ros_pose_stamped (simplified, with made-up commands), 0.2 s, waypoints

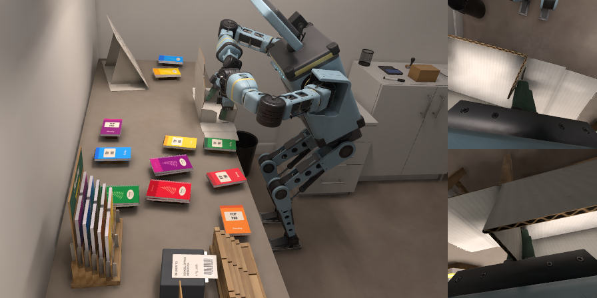R 496 -109 24, 50 1 -86, -1 100 0, 3. L 456 113 40, 2 -16 -99, -2 99 -16, 0. Base. Camera 807 1685 882, -19 -82 -53, -98 17 10
right_pose: {position: {x: 0.4960, y: -0.1090, z: 0.0238}, orientation: {x: -0.006, y: 0.966, z: 0.001, w: 0.260}}
right_gripper: {position: 0.0027}
left_pose: {position: {x: 0.4563, y: 0.1129, z: 0.0396}, orientation: {x: -0.009, y: 0.997, z: -0.079, w: 0.008}}
left_gripper: {position: 0.0000}
base: {forward: 0.0000, left: 0.0000, turn_left: 0.000}

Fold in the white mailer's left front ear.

right_pose: {position: {x: 0.4956, y: -0.1086, z: 0.0161}, orientation: {x: -0.010, y: 0.964, z: 0.002, w: 0.265}}
right_gripper: {position: 0.0000}
left_pose: {position: {x: 0.4549, y: 0.0815, z: 0.0407}, orientation: {x: -0.009, y: 0.999, z: -0.036, w: 0.002}}
left_gripper: {position: 0.0001}
base: {forward: 0.0000, left: -0.0001, turn_left: 0.000}
